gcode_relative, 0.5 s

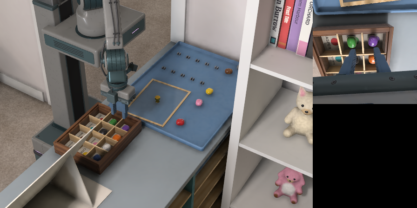R 455 -365 91, 1 0 -100, 100 6 0, 34. Base. Camera 1302 -1418 1291, -42 63 -65, 84 55 0

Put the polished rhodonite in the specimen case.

G91 G1 X62.4 Y106.7 Z2.4 A0.3 B-0.3 C7.1 S34.5
